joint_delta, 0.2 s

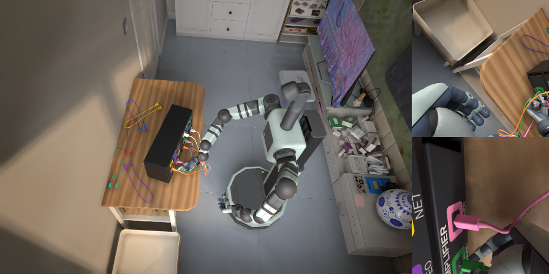R joints 70 6 84 63 31 41 106, 655 31 44, 95 28 -13, -10 -12 -99, 0, tips 4 31 103, 14 47 106, 6 38 53, -8 37 47. L joints 155 37 -41 120 -43 -22 52, 415 306 219, 28 -94 -19, -43 -29 85, 24, tips 12 -21 104, 18 -58 106, 3 -57 105, -10 -58 102. Torso joints 714. Base. Camera 621 841 1658, -9 -54 -83, -100 7 5

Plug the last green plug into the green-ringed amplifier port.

R505497501483494493493500t513527487i506469482m500500500r500500500 L498501503498501500502499t500500500i500500500m500500500r500500500 B500500500
